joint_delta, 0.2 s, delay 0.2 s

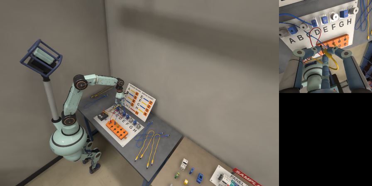R joints 19 13 90 -12 74 119, 417 -207 223, -15 -21 -97, -68 -69 25, 18, tips 0 -23 147, 13 6 146, -12 7 146. Torso joints 262. Base. Camera -207 -948 1191, 60 48 -64, 67 -74 7

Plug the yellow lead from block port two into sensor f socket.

R514669319378570493485t500500500i490500496m510499496
